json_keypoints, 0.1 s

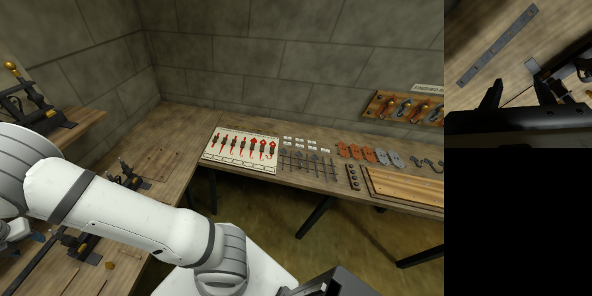R 550 364 169, 15 0 -99, -13 -99 -2, 53. Base. Camera -21 89 774, 48 -53 -70, -74 -67 0
{"arm": {"points": [532.4, 363.8, 287.5, 554.6, 399.8, 169.4, 545.3, 327.3, 168.2]}, "base": [0.0, 0.0, 0.000]}

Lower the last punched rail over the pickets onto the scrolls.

{"arm": {"points": [532.0, 381.2, 236.0, 566.7, 418.6, 121.4, 536.1, 352.5, 114.0]}, "base": [-0.2, 0.0, 0.000]}
